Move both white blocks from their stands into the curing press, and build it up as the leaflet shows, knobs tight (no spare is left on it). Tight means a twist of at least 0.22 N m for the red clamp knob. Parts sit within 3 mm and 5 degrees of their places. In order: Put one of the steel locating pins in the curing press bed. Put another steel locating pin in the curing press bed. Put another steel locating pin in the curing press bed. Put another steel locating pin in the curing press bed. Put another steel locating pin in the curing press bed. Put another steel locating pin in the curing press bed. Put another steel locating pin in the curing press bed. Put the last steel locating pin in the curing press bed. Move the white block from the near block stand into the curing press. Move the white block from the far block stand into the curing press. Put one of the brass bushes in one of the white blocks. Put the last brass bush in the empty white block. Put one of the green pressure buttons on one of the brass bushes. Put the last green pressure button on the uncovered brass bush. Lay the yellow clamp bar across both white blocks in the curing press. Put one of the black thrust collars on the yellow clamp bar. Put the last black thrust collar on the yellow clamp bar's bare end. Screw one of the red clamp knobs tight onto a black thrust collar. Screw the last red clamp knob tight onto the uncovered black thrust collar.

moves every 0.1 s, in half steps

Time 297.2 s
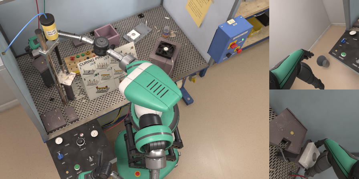C559 R345874544475588540414499448095t515492624i524602625m506601625r490540566l479539560e458837523 L450876330499600500598501518096t515512623i521394624m504394625r487393622l472396602e536880308

hold
R500500500
Rt500503500i500497500m500497500
Rt500505500i500495500m500495500
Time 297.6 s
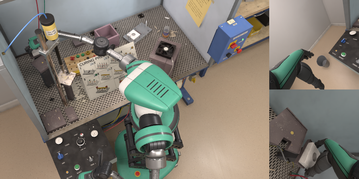C559 R345874544475588540414499448092t515494624i523601625m506600625r490540566l479539560e458837522 L450876330499600500598501518096t515512623i521394624m504394625r487393622l472396602e536880308

Rt500505500i500495500m500495500
Rt500505500i500500501m500495500
Rt500505500m500495500
Rt500505500m500495500
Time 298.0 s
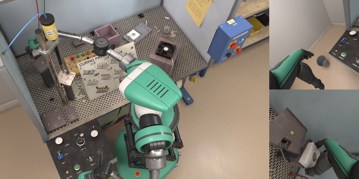C559 R346874544475588540414499448082t515500624i523601626m506593625r490540566l479539560e458837523 L450876330499600500598501518096t515512623i521394624m504394625r487393622l472396602e536880308

Rt500505500i500501499m500495500
Rt500501500i500502499m500499500
Rt500512501i500497501m500494500r500500499l500501499
Rt501524500i500492502m500489499r500500497l501500497
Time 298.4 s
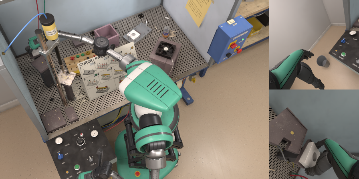C559 R345874544475588540414499448079t515502625i523600626m506592625r490540565l478539559e458837523 L450876330499600500598501518096t515512623i521394624m504394625r487393622l472396602e536880308

Rt501532498i500489503m500485499l501501497
R501498501i500489502m500484498r500500497
R501494501i500489502r500500497l501500498
R500486500i500490502l500500498
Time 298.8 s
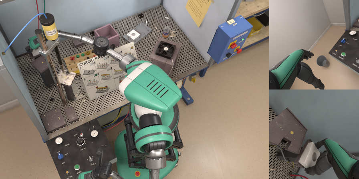C559 R346873544475588540414499448077t515502625i523597627m507591625r490540561l479539556e458837523 L450876330499600500598501518096t515512623i521394624m504394625r487393622l472396602e536880308

R503478500r500500497l500500498
R517468497
R538464502500502500500t502532497i499493501r500501497l500501498
R568468515500504500500
